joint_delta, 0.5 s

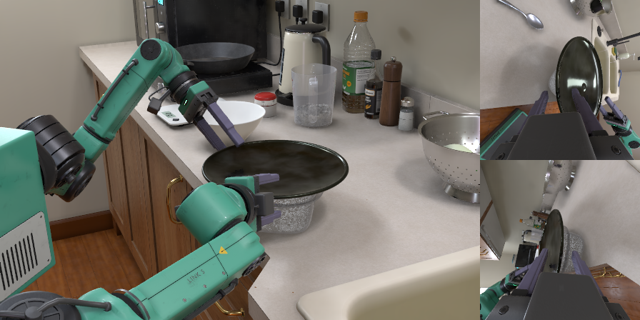R joints 77 -10 -87 65 -69 21 -137, 375 370 1021, 5 95 -31, 16 -32 -94, 48. L joints -43 40 100 110 103 -105 40, 226 551 1022, 71 -20 -67, 58 -37 73, 48. Torso joints 703. Camera 681 -490 1459, -36 85 -38, 93 38 -3

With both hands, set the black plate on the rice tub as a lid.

R545638513648495520557532 L446534620400536413461532
